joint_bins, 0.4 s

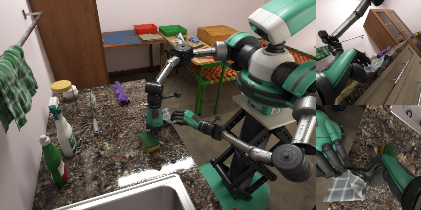R joints 92 21 -95 70 90 -83 -25, 527 -95 179, -15 -57 -80, 22 77 -59, 19, tips 15 31 124, 21 66 125, 4 63 125, -12 63 121, -28 65 109. L joints 62 37 -103 113 -64 -40 121, 420 -108 167, 53 -63 -57, -37 44 -82, 27, tips 15 -26 124, 21 -68 125, 4 -68 125, -13 -68 122, -27 -70 109. Torso joints 294. Base. Camera 772 635 826, -26 -78 -57, -95 33 -1

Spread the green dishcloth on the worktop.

132 122 132 124 130 123 130 78 128 125 128 128 130 128 128 131 128 128 131 128 128 132 128 127 146 127 147 126 127 124 89 128 131 128 128 125 128 128 126 128 128 125 128 128 125 128 128 128 128 128
